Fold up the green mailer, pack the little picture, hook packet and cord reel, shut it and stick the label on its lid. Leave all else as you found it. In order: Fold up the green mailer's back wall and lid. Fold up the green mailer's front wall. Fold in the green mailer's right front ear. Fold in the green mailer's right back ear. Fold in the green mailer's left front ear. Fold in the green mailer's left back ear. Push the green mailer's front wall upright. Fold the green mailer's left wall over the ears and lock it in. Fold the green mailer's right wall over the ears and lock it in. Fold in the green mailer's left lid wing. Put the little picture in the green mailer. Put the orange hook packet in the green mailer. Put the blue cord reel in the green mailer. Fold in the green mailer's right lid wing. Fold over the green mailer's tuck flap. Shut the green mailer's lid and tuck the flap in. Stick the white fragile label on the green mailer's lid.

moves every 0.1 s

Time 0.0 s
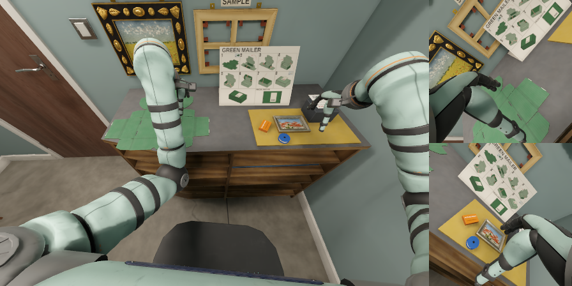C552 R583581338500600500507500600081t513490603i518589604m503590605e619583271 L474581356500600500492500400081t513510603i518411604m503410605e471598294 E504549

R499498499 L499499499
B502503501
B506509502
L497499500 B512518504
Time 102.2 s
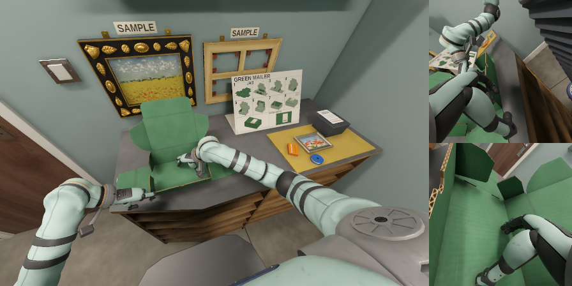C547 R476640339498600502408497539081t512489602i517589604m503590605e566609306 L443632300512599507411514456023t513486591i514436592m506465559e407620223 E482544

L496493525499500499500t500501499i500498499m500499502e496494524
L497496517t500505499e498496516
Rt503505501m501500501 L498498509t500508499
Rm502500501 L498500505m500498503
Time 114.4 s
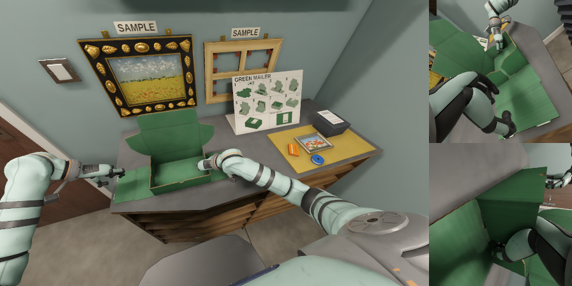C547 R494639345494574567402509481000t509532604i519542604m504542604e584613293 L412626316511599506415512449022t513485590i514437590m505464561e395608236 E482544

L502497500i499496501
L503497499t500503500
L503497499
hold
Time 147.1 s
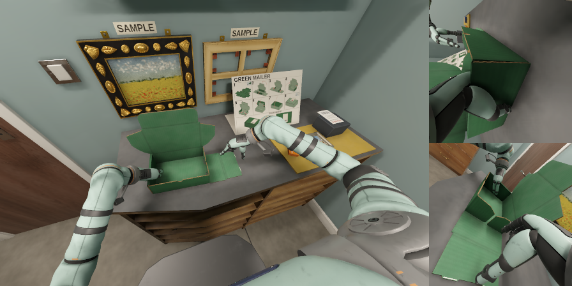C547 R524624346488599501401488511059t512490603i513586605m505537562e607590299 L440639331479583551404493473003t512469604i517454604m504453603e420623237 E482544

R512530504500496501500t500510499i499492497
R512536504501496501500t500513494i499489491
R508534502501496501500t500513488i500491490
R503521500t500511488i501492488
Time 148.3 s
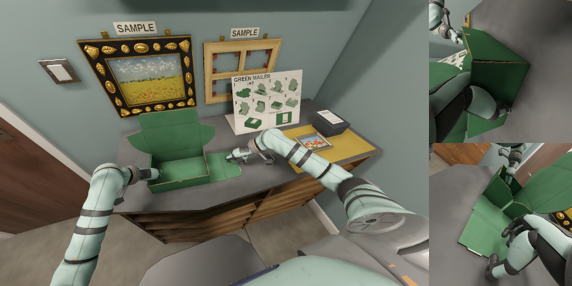C547 R528639347486599501401486504025t513514591i514565591m505537562e605598294 L440639331479583551404493473003t512470604i517454604m504453603e420623237 E482544

R499500500
R498506500
R497511500
R497509501
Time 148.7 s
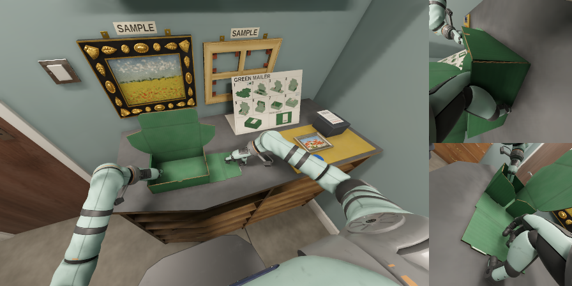C547 R528643347486599501401486504028t513511590i513567591m505537563e604599293 L440639331479583551404493473003t512470604i517454604m504453603e420623237 E482544

R496505500
R495502499
R493503499
R491503499
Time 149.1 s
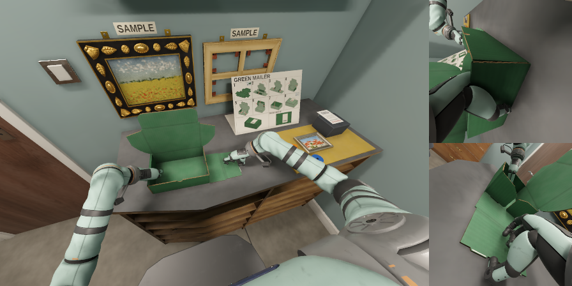C547 R526643347487599501401486504029t512510591i513567591m505537563e603600294 L440639331479583551404493472003t512470604i517454604m504453603e419623237 E482544

R491503499
R492503499
R493502499
R494501499t502504499
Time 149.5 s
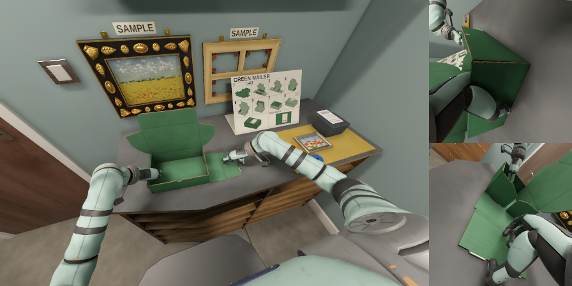C547 R525643346487599501401487504031t512508591i513567591m505537563e602600295 L440639331479583551404493472003t512470604i517454603m504453603e419623237 E482544

R495500499
R495499499t502505499
R495498499t502506499
R494496499
R493494499t502507498
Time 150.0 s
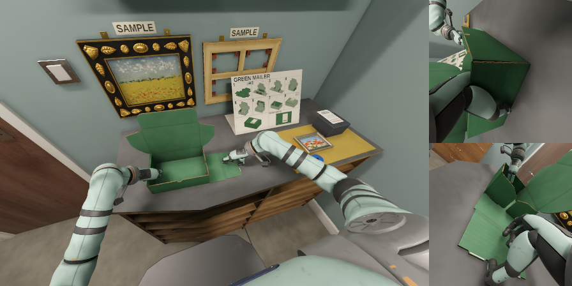C547 R525642346487599501401487504031t512508592i513567591m505537563e602599294 L440639330479583551404493473003t512470604i517454603m504453603e419623236 E482544

R493493499t503507497
R492492499t503508496
R490488498
R487484497t503509495
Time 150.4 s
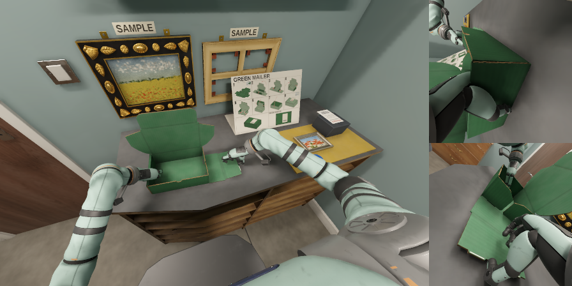C547 R524639346487599501401487504031t513508592i513567591m505537563e602598295 L439639330479583551404493473003t512470604i517455603m504454603e418623236 E482544

R483482497t502509495
R480482496
R476484495t502509495
R476488495
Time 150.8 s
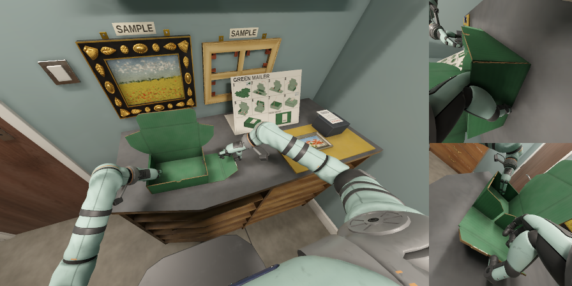C547 R519629345487599501401487504025t514514589i513567591m505537563e602594300 L439639331479583551404493473003t512470604i517455603m504454603e418623237 E482544

R483497497
R491502499t501500499
Rt500497500
Rt499494501
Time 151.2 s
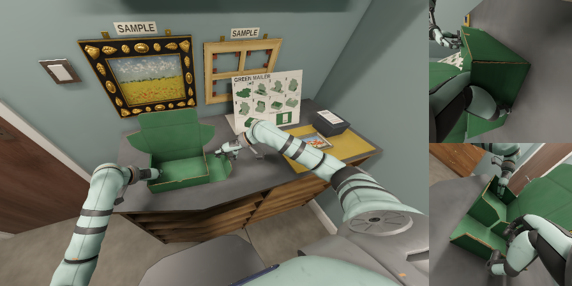C547 R516627344487599501401487504020t515520587i513567591m505537563e601594301 L440639331479583551404493473003t512470604i517455603m504454603e420623237 E482544

Rt499493502
Rt499492502
R498505501t499492501
hold
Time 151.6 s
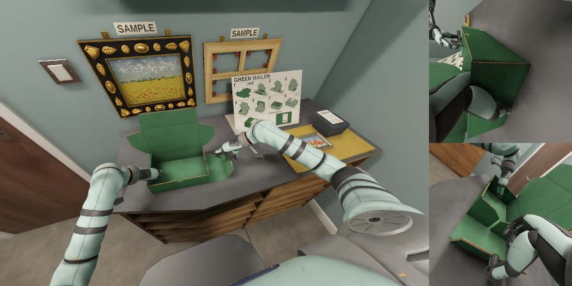C547 R516627344486599501401486504025t513514589i513567591m505537563e601594301 L440639331479583551404493473003t512470604i517455603m504454603e419623237 E482544

Rt500495500
hold
hold
hold
